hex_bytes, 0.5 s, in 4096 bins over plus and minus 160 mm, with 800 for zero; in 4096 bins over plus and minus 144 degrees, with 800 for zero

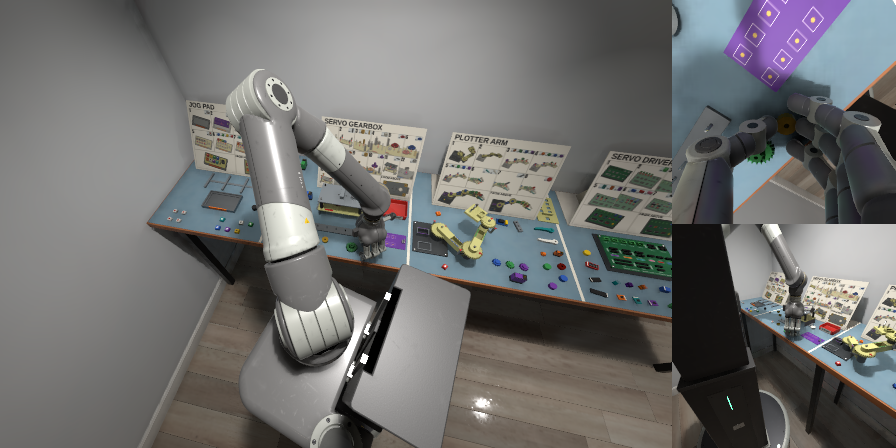R 117 850 468, 1 100 -3, 42 -3 -91, 20, tips 0 -19 175, 30 12 176, 0 24 179, -30 14 177. Base. Head -64 56. Camera 874, 0 83 56, 100 0 0

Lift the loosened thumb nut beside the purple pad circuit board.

7FC7FD804800800800CA780077681580087080780089C816800867806800800800800800
